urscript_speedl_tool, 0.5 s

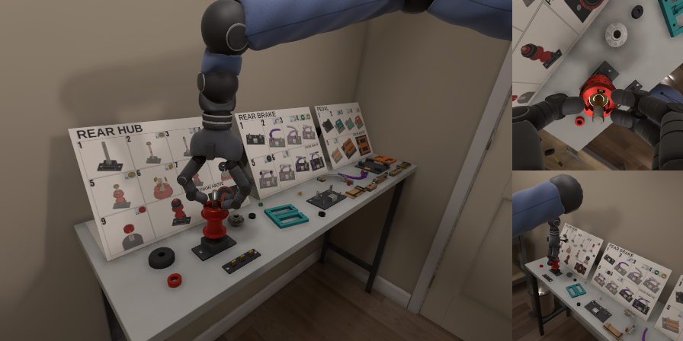R -75 300 523, -2 100 -2, 99 1 -13, 34, tips 0 -28 159, 15 27 160, -15 29 160. Base. Camera 421, 2 38 93, 100 -7 0

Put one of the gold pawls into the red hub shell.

speedl(in_tool([-0.043, 0.020, -0.036, 0.00, 0.03, -0.12]), a=5)
rq_move(204)
set_thumb([0.000, 0.009, 0.000])
set_index([0.000, -0.008, 0.000])
set_middle([0.000, -0.009, -0.001])
set_base([0.000, 0.000, 0.000])
